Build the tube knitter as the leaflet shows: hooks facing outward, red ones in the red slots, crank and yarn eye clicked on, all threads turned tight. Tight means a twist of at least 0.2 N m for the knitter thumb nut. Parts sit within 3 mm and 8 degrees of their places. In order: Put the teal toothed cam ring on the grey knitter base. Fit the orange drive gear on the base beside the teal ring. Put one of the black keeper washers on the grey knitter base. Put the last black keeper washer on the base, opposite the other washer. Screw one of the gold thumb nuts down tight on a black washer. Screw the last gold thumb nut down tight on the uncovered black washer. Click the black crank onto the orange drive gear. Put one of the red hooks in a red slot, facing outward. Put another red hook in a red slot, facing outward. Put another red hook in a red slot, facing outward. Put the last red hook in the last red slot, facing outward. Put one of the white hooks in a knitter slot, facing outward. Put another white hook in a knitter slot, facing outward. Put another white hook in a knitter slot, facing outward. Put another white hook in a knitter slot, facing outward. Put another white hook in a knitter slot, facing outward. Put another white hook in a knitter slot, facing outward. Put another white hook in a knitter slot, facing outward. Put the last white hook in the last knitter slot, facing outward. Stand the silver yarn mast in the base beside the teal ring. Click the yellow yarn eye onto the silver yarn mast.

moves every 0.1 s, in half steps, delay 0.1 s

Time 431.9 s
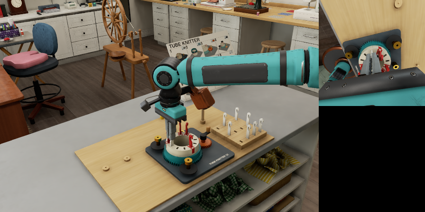C528 R506641458500600500443500582004

R503496500500500500509
hold
hold
R503488500
R503472500
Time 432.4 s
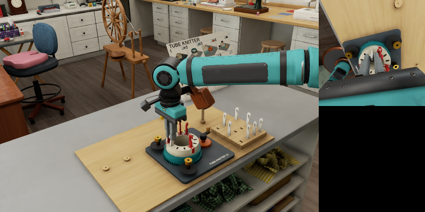C528 R506641458500600500443500582013

R503448500
R506424502500498500500
R519424509500488500500
R538442520500472500500
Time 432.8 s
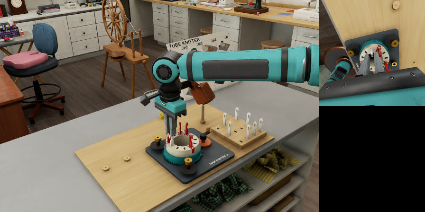C528 R506631459500600500441500581013

R566474534500450500500
R594504550500428500500
R616524562500412500506
R628534569502404501500
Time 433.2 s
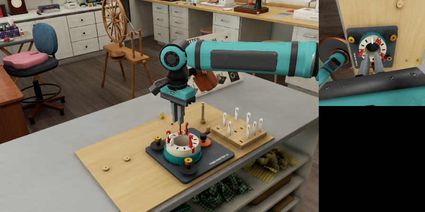C528 R516629464500600499421500561013

R634536572502400501500
R635538573502398501500
R635538573503398500500
R633540573503398500500
